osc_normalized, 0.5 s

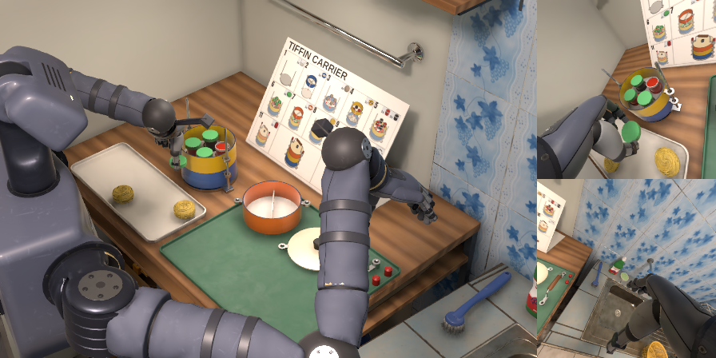R 568 -228 393, 0 0 -100, 100 0 0, 96, tips 15 -12 123, 21 106 124, 4 106 125, -13 107 122, -28 104 102. L 443 432 130, 0 1 -100, -48 -88 -1, 23, tips 15 -19 124, 15 -70 125, 7 -45 64, -10 -42 56, -22 -41 51. Base. Camera -93 -1064 1332, 36 69 -63, 88 -47 -1

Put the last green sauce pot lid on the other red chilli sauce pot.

[0.000, 0.000, 0.000, 0.000, 0.000, 0.000, -1.00, 0.000, 0.000, 0.000, 0.000, 0.000, 0.000, 0.000, 0.000, 0.000, 0.000, 0.000, 0.000, 0.000, 0.000, 0.000, 0.613, 0.180, 0.078, 0.003, -0.002, -0.212, 0.83, 0.000, 0.000, 0.000, 0.000, 0.000, 0.000, 0.000, 0.000, 0.000, -0.003, -0.005, -0.006, -0.002, -0.008, -0.004, 0.000, 0.000, 0.000]
